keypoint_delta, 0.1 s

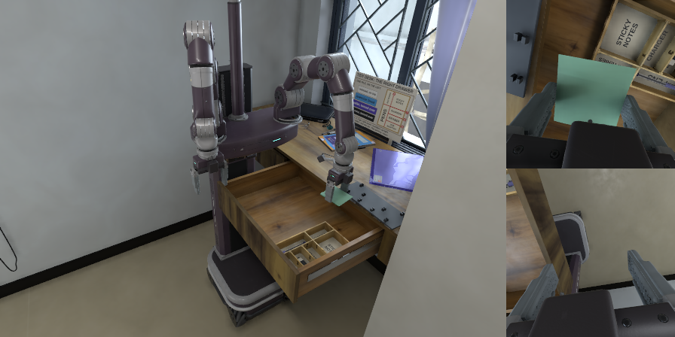R -153 631 887, 0 100 -1, -87 -1 -50, 94. L 328 741 981, -1 100 4, -77 2 -64, 87. Base. Camera 1696, 0 54 84, 100 1 0

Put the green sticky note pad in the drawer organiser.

R500500500500500500500500500 L491503434504499508501501479 B500500500
